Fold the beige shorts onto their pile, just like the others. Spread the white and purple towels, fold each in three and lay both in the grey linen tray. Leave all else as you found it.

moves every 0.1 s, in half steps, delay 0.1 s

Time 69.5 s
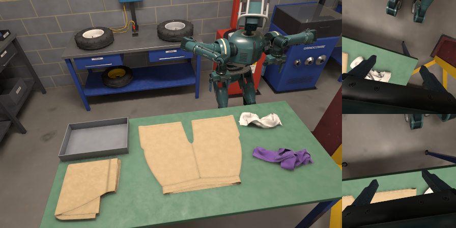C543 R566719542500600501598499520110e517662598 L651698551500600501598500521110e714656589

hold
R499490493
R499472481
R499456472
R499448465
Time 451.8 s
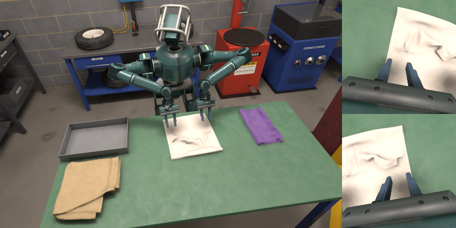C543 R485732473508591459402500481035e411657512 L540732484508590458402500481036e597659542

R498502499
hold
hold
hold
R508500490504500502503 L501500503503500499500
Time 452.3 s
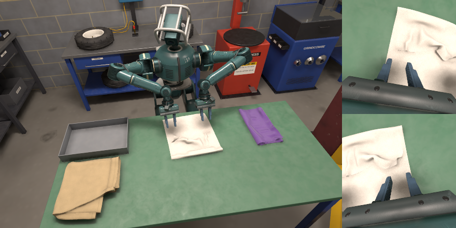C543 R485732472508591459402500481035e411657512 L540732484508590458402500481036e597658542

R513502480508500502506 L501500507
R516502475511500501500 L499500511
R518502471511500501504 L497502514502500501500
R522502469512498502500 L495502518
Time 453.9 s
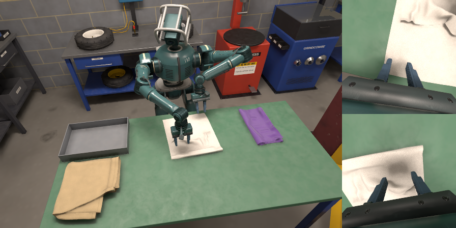C543 R500739444501600497402500480059e448677500 L534736506507594465402500481036e598657543

R502530496502500501500 L495518522
R497530501 L496518516
R499528502 L497516510
R499518502 L499510506
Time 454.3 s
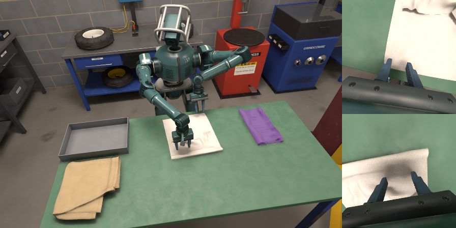C543 R501745443500600500402500480059e453682500 L533740512507594467402501481036e596657542

hold
L500500500
hold
hold
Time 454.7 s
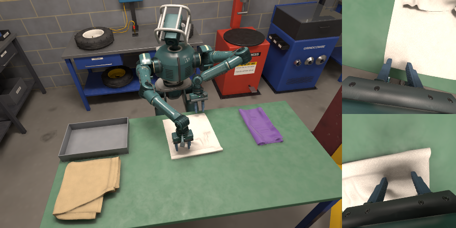C543 R500748443500600500402500481059e453683500 L533741512507594467402501481036e596658541

hold
hold
R500498500
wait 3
R499500506
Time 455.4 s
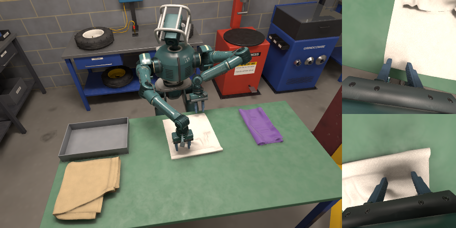C543 R500747443500600500402500481059e453683500 L533741512507594467402501481036e596658541

R497502514
R497502519
R496502520
R495500522
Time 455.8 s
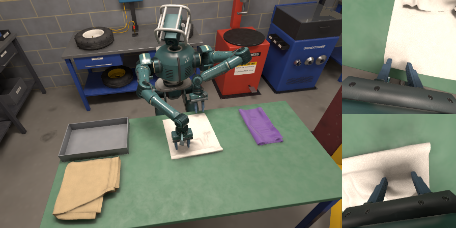C543 R500748446500600500402500481059e449681500 L533741512507594467402501481036e596658541

R494500524
R494500524
R493500526
R493500530
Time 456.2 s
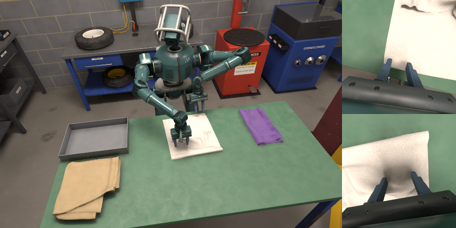C543 R498748451500600500402500481059e443679500 L533741512507594467402501481036e596658541

R490500531
R488500530
R488500530e475482504
R488500530
